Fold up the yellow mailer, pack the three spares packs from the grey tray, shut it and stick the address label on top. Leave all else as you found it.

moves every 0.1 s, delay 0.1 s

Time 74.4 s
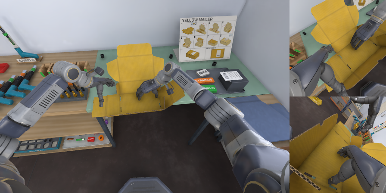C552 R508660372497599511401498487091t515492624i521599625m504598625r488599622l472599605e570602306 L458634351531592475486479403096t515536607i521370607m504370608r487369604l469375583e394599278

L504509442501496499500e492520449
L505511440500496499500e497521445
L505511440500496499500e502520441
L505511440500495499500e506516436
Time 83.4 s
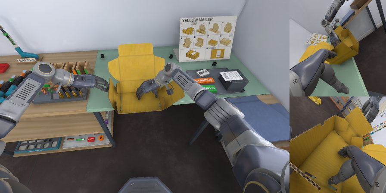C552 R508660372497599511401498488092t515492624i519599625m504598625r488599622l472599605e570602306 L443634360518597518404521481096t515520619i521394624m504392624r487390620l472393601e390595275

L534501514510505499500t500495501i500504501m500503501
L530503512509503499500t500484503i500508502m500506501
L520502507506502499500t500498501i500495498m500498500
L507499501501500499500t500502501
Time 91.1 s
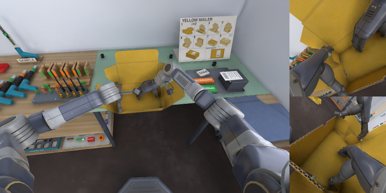C552 R508660373497599511401498488092t514492624i519599625m504598625r488599622l472599605e570602307 L470647357499600507512507401096t515536606i521370607m505371609r487369604l469375583e405600290

L511507506500484500500m500502501
L512507507500483500500
L512507507499483500500t504500501m500502501
L511506507499483500500t505500501m499502501e528500516
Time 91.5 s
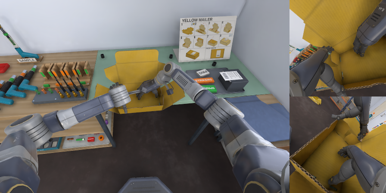C551 R508660373497599511401498488092t514492624i519599625m504598625r488599622l472599605e570602307 L474648359497600509533509406096t512536606i521370607m505370609r487369604l469375583e414603294

L511506507500484500500t507500500
L509507507500486500500t508500500
L506507504500491501500t509500500
L503507502500496501500t509500501
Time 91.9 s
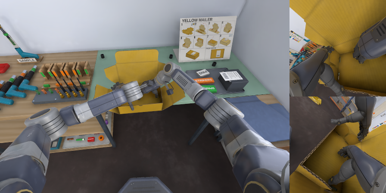C551 R508660373497599511401498488092t514492624i519599625m504598625r488599622l472599605e570602307 L478648361496600507553508415096t511536606i521370607m504370608r487369604l469375583e424603300

Lt509500501
Lt509500501
Lt508500500m499502501
hold
R503511498499500501500
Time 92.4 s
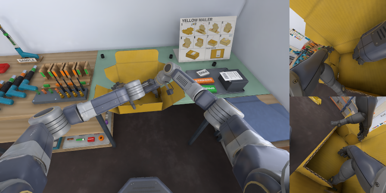C551 R508660373497599511401498488092t514492624i519599625m504598625r488599622l472599605e570602307 L478648362496600506554508417096t515536606i521370607m504370608r487369604l469375583e425603300

R503495496498502506500
R504475494498505513500e522508489 Lt508499500m499502502
R507456495498506519500t502502500m500501500e527507486
R514450495498505520500t501500500e524507486
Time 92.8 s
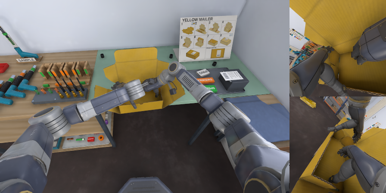C552 R508653370485598510401486493087t514496625i521598625m504598625r488599622l472599605e574604303 L478648361496600506555508417096t518537605i521370607m503368607r487369604l469375583e425603299

R524454497499503515500e522502488 Lt503498501
R535460499499502509500 Lt502498502m501504503
R547466500498503503500
R555472498496504500500 Lt500497502
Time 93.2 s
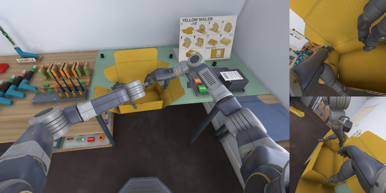C552 R520634369467594510406467499088t515495624i521598625m504599625r488599622l472599605e585605298 L478648361495600507555508417096t519537605i521370607m503368608r487369604l469375583e425603299

R560476497495506499500e527488490 Lm502505503
R562479496494507498500e527486489 Lt500497502m502505502
R560487496495507498500e523489489 Lt500497502
R556498497496507499500e518493489 Lt500497503
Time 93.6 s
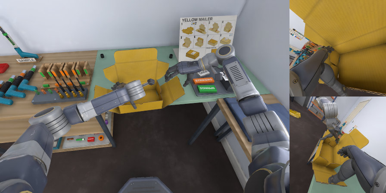C552 R547623368470595506405469510088t515495624i521598625m504599625r488599622l472599605e596601293 L478648361495600507555508417096t517537605i521370607m504370608r487369604l469375583e425603300

R551512497497506499500e512498489 Lt500497503
R546523497499505499500e508501490 Lt499497503
R537529498500504499500e505503492 L499506499
R527531498
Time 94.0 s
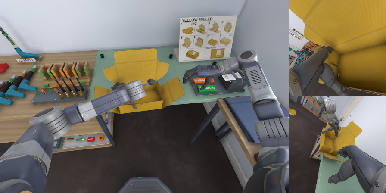C552 R569630366471595506407470519088t515495624i521598625m504599625r488599622l472599605e602600287 L478648361495600507555508417096t516536606i521370607m504370608r487369604l469375583e425603300

R512531499500501500500 Lt500497502
R499531500
R494531500
R494529500500500499500 Lm500504503
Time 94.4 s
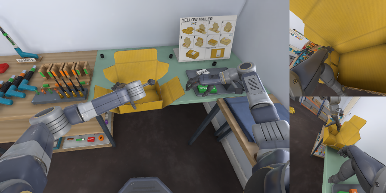C552 R573644366470595507407470521088t515495624i521598625m504599625r488599622l472599605e601603286 L478648361495600507555509417096t515536606i521370607m504370608r487369604l469375583e425603300

R496517500
R498505500 Lt500497502
R499500500
hold
hold
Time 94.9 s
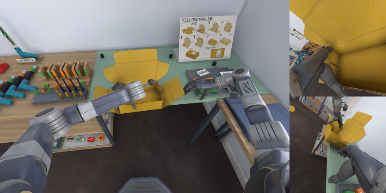C552 R572650366471595507407470521088t515495624i521598625m504599625r488599622l472599605e599605287 L478648361495600507555509417096t515536606i521370607m504370608r487369604l469375583e425603300

hold
hold
R499498499
R498498499
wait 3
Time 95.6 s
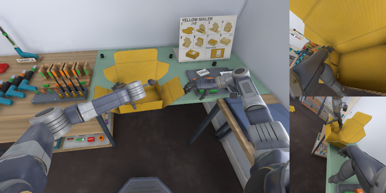C552 R572650366471595507407470521088t515495624i521598625m504599625r488599622l472599605e599605286 L478648361495600507555509417096t515536606i521370607m504369608r487369604l469375583e425603300

R489495508500502500500t500508500i500492500m500491500r500492500l501495502
R480489514t500512500i500488500m500487500r500488500l501492503
R477481510500500500500t500511500i500489500m500488500r500488500l500493503e498493509
R477475504500497500500t500504500i500499500m500499500r500494500l500494502 Lt501497502
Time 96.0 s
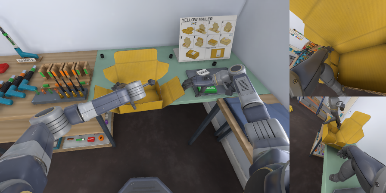C552 R567647370471595507407470522069t515505625i521588626m504588625r488589622l473593608e597604288 L478648361495600507555509417096t515536606i521370607m504369608r487369604l469375583e425603300

R476475502500492500500t501516499i500493500m500496500l500495501 Lm501504503
R474476503501488500500t501527496i500486499m500493499
R472480503503490499500t502528495i500484498m500490499
R470485502505493499500t499488501i500505500m500502501
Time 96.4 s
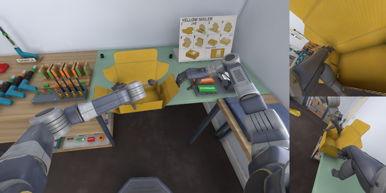C552 R556636371471595504405470510037t516526623i521576625m504581624r488586622l473587609e596600294 L478648361495600507555509417096t515537606i521370607m504369608r487369604l469375583e425603300

R468489501505494499500m500506501
R466493502505494499500m500508501 Lt501497502
R463497503508494500500m500505500e491501506
R462501504510494502500
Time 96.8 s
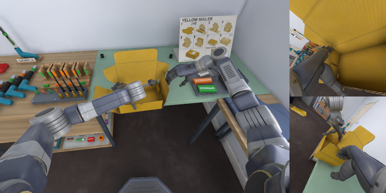C552 R542632373472595510404472498060t515510625i521584625m504585625r488586622l473587609e592599297 L479648361495600507555509417096t515537606i521370607m504369608r487369604l469375583e425603300

R468506505512496506500 Lm501505502
R474510506514498510500m500501500
R480512505513502512500
R482514503512504512500m500498500 Lt501498502
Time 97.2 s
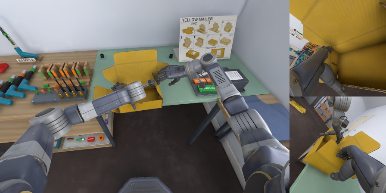C552 R529634376461588526408463488061t515509625i521582625m504587625r488586622l473587609e588605296 L478649361494600508555510417096t515535607i521370607m504369608r487369604l469375583e426603299

R483515501511506510500i500503500 Lt501499501
R485515500510506508500i500504500
R491510500507504505500 Lt500501500
Ri501503500 Lt500501499m500505503
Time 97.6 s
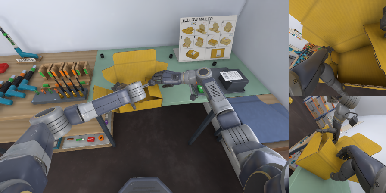C552 R522640377452577542413452488061t515509625i520584625m504585625r488586622l473587609e583616288 L478649361494599508555510417096t516534608i521370607m505370608r487369604l469375583e426603299

hold
Ri501502500 Lt499501499
Lt499501499
hold
R498501500t500503500i501496500m500496500r500496500l500496500 Lm500504504
R491505505503500497500t500504500i500495500m500495500r500495500l500495500
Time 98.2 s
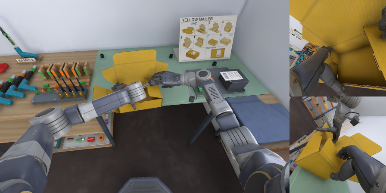C552 R522640377451576543413451488062t515509625i521586625m504585625r488586622l473587609e583617287 L478649361494599508555510417096t515536606i521370607m504370608r487369604l469375583e426603299

R484509510506499495500i500495500m500495500r500495500l500495500
R487511509506499492500t500504500i500495500m500495500r500495500l500495500
R495510506504500490500t500504500i500495500m500495500r500495500l500495500
R499509503502500488500t500499500i500495500m500495500r500495500l500495500e504492507
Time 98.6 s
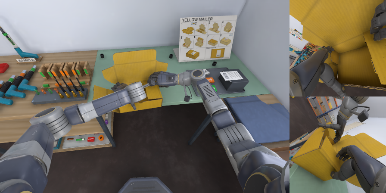C552 R518643381456576547410458484053t515513625i521581625m504579625r488580622l473580609e580616290 L478649361494599508555510417096t515536606i521370607m504369609r487369604l469375583e426603299

R498510502501500486500i500495500m500495500r500495500l500495500 Lm500505502
R499510502500500486500i500499500m500495500r500495500l500495500
R498509502500500486500i500501500m500495500r500495500l500495500
R499510502499500487500m500495500r500495500l500495500 Lm501504502
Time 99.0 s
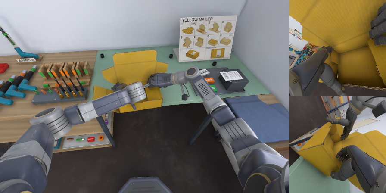C552 R518648382471583549404477483048t515512625i521578625m504573625r488573622l472574609e582613293 L478649361494599508555510417096t515536606i521370607m503370608r487369604l469375583e426603299

R500510502498499489500t501507499i500497500m500499499r500498500l500499500
R502509502498500492500t501509499i500496500m500499499l500501500
R502508501498500495500
R502505500499500497500m500499500 Lm501503503
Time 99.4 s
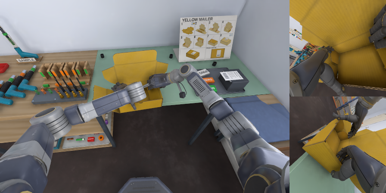C552 R518652383485587547402492483042t515517624i521577625m504571625r488569622l472571609e581609297 L478649361494599508555510417096t515537606i521370607m504370608r487369604l469375583e426603299

R501502499
Rt500504500i500495500m500495500r500497500l500497500 Lt501500501
Rr500496500 Lm501503502
Rt500504500m500495500l500497500
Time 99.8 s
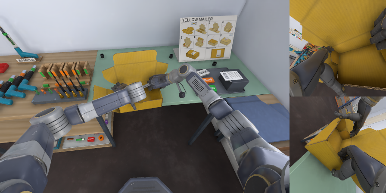C552 R519653383487588546402494483036t516521624i521575625m504570625r488569622l472571609e580608297 L478649361494599508555510417096t515537606i521370607m504370609r487369604l469375583e426603299

Rt500504499i500495499m500495499r500496500l500497500
R497501499500500499500t500505499i500495499m500494499l500497500 Lt500499500m501502502
R495502499500500498500t500506499i500495499l500497500
R496503499t500508499i500496500r500499500
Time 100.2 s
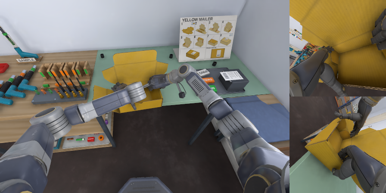C552 R519654383488588546402495483030t515523624i521571625m504566625r488564622l472566609e580608297 L478649361494599508555510417096t515536607i521370607m504370608r487369604l469375583e426603299

R498504500t501511498i500497500r500499500
R498505500t501513498i500496500m501497500r500498500l500499500 Lt500501500
R498504499t502514497i500496499m501496499l500498500
R498505499t502514497i500495499m500495499r500498500 Lm501503502
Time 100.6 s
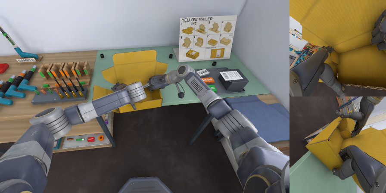C552 R518654383489588546401497483025t515525623i521567625m504563625r488562622l472564609e580608298 L478649361494599508555510417096t515536607i521370607m504369608r487369604l469375583e426603299

R499505499t503514497i500495499m500494499r500498500l501498500
R498505498t503514497i500495499l501498500 Lm501504502
R499506498t503516496i500495499m500494499r500498500
R499508499t504517495i500494498m500494498l500498500
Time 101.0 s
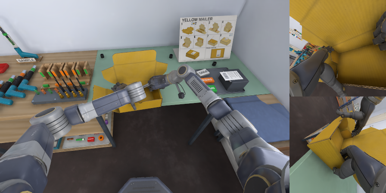C552 R519655384489588546402496483020t514528623i521564624m504562625r488560622l473562609e580609297 L478649361494599508555510417096t515537606i521370607m504369608r487369604l469375583e426603299

R500509499t504518495m500493498r500497499
Rt505519494i500493498r500496499
R500508499 Lt497499500m500505502
R501508499t505521493i500492498m501492497
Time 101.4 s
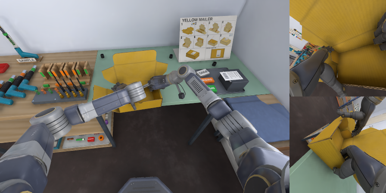C552 R519655384488588547402496483019t514529623i521564624m503562625r487559622l473560609e580609298 L478649361494600508555510417096t515537606i521370607m505369608r487369604l469375583e426603300

Lt499499500m499505502
R502508499499500501500t505522493i500491498m501491497 Lt502500499
R502508499498500502500t506523492i500490497
R502507499498501502500t506524492 Lt502500500
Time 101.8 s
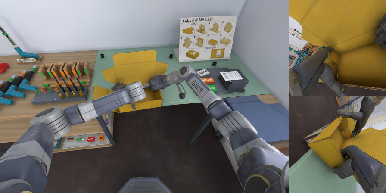C552 R520655384487587547402495482018t514530623i521564625m504562625r487559622l473560609e580609297 L478649361494600508555510417096t514537605i521370607m504369607r487369604l469375583e426603300

R503507500498501502500t506525491i499489497m501490497r501496498 Lt502499501m500505503
R503507500498500503500 Lt502499501m500505503
R503506500499500503500t506526490i499488496m500489496r501494497
R504506500499501502500t506526490i500487496m500488495
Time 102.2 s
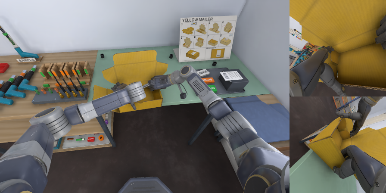C552 R520655384483587546402491482018t514531623i520565625m504563626r488561622l473560609e580609297 L478649361494600508555510417096t515537606i521370607m504369607r487369604l469375583e426603300

R504506500498501502500t507527489i500486495
Rt507527489m501487494
Lt501499501
Lm500505503
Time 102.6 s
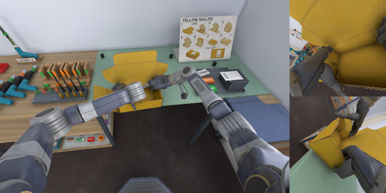C552 R521655384481587545402488482017t514531623i521564625m503563625r488561622l473560609e580610297 L478649361494600508555510417096t515537606i521370607m504369607r487369604l469375583e426603299

Lm500505504
Lt501499501
R500508499500501496500
R498510498501501492500
hold
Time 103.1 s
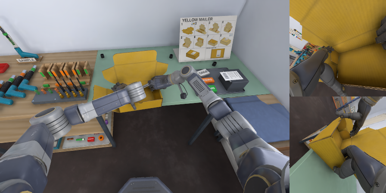C552 R520655384485587546402492482017t514531623i521564625m503562625r488560622l473560609e579609297 L478649361494599508555510417096t515536606i521370607m504369608r487369604l469375583e426603300

R501509498499501500500t508528489 Lm500506503
R502509498498501502500
R502509499498501502500
R503508499498500502500
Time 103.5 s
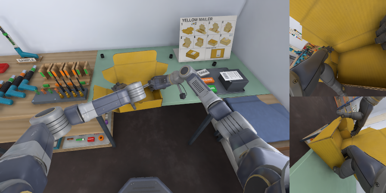C552 R520655384485587546402493483017t515531623i520564624m503562625r488560622l473560609e580610297 L478649361494599508555510417096t515536606i521370607m504370609r487369604l469375583e426603300

R503508499498500502500
R503507499498501502500
R504507499498501503500 Lm501505502
Re501500499
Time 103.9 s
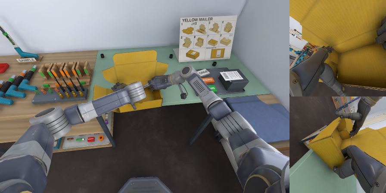C552 R520655384482587545402489482017t515531623i521564624m503562625r488561622l473560609e580610297 L478649361494599508555510417096t516536606i521370607m504370608r487369604l469375583e426603300

hold
Lt499500500
R502507499499501500500 Lt499500500m500505503
hold
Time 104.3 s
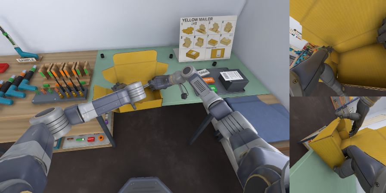C552 R521655384481587545402488482015t515533623i521564624m503562625r488561622l473560609e580609297 L478649361494600508555510417096t515536606i521370607m504370608r487369604l469375583e426603300

R501507498499501499500t509525490m501486495
R500508498500501496500 Lt501500500
R499509498500501495500 Lm500505503
hold
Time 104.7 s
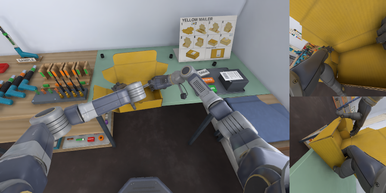C552 R520655384484587546402492482015t515532623i521563624m504562625r488560622l473560609e580609297 L478649361494600508555510417096t515536606i521370607m504370608r487369604l469375583e426603300

R501509498498501500500
R502509498498501502500t509527489
R502508498498501503500
R503508498498501503500
